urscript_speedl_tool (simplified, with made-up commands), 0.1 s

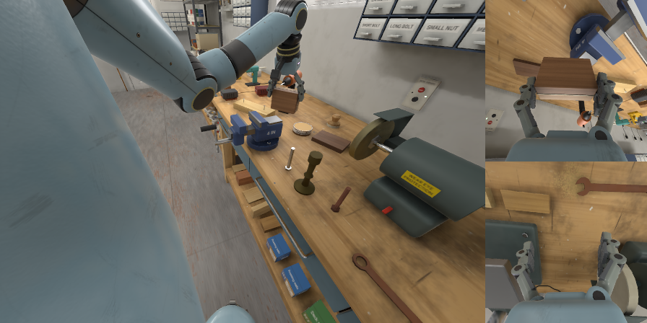R 506 294 -72, 0 100 0, -50 0 87, 104. L 159 219 612, 17 95 25, -84 0 55, 95. Camera 467, 0 66 75, 100 0 0

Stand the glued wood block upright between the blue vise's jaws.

right: speedl(in_tool([0.000, -0.001, 0.000, 0.00, 0.00, 0.00]), a=5)
right: rq_move(0)
left: speedl(in_tool([0.064, 0.143, -0.009, 0.23, -0.01, 0.67]), a=5)
left: rq_move(45)
